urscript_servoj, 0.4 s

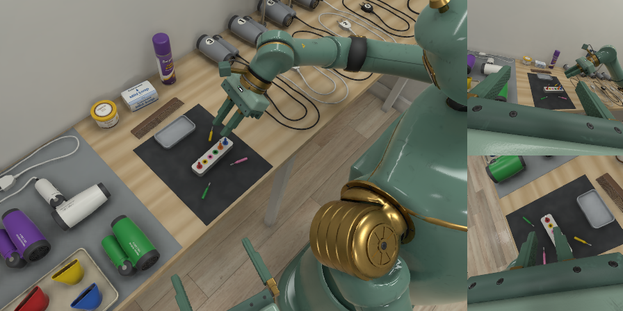R joints 76 2 -62 97 -146 93 -22, 473 158 143, 12 63 -77, 97 -24 -4, 28. L joints -38 6 95 143 -66 79 -64, 224 410 262, 95 -31 -7, -30 -95 11, 110. Torso joints 235. Camera 107 493 816, 37 -38 -85, -70 -72 2
servoj([1.3285, 0.0384, -1.0822, 1.6930, -2.5398, 1.6146, -0.3756]) # right
rq_move(191) # right
servoj([-0.6640, 0.1002, 1.6581, 2.4982, -1.1493, 1.3776, -1.1195]) # left
rq_move(0) # left
set_torso([0.235])

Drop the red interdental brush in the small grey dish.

servoj([1.4588, -0.1366, -1.2774, 1.4142, -2.4916, 1.5686, -0.3270]) # right
servoj([-0.6638, 0.1012, 1.6597, 2.4988, -1.1478, 1.3778, -1.1183]) # left
